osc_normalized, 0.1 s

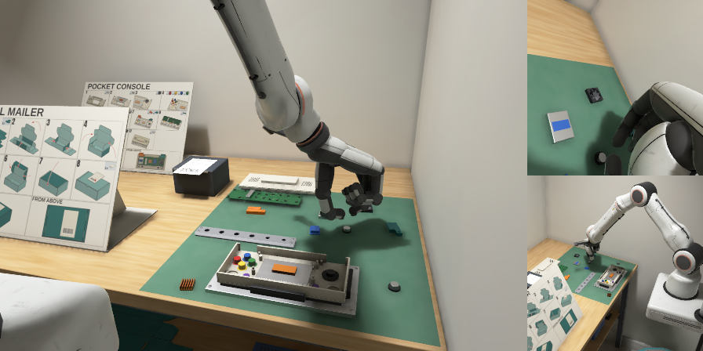R 655 -318 833, -10 -10 -99, 58 -82 2, 2, tips 24 49 154, 26 84 157, 9 61 105, -14 57 94, -30 55 85. Base. Camera -42 -303 1199, 91 21 -36, 21 -98 -4

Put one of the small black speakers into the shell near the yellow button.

[-0.001, 0.001, -0.051, 0.000, 0.000, 0.000, 0.97, 0.000, 0.000, 0.000, 0.000, 0.000, 0.000, 0.000, 0.000, 0.000, 0.000, 0.000, 0.000, 0.000, 0.000, 0.000, 0.000, 0.000, 0.000]
